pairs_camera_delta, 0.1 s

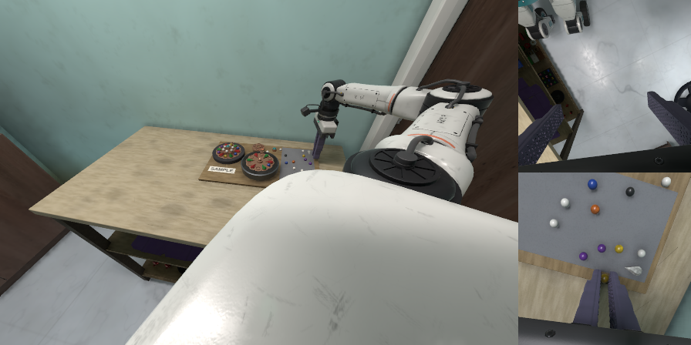R 243 -78 739, 0 73 68, 3 -68 73, 12. L -453 145 -115, 0 73 68, -49 60 -64, 128. Base. Head -61 43. Camera 483, 0 -73 -68

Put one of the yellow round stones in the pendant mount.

R: position x=-25 y=-9 z=-13 rotation rx=+0.0 ry=+0.5 rz=+0.5 grip=-3 | L: position x=+0 y=+0 z=+0 | base forward=+0 left=+0 turn_left=+0.0
